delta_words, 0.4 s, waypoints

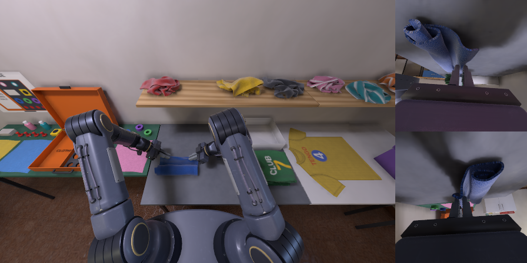R -39 705 418, -74 67 5, -7 0 -100, 6. L -183 704 429, 74 67 -5, 6 0 100, 8. Base. Head 0 48. Camera 771, 0 74 67, 100 0 0

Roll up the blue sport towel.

R left 1 up 22 near 24 tipaway 1 open 1 L left 3 up 22 near 25 cw 1 close 1 B500500500 E501500
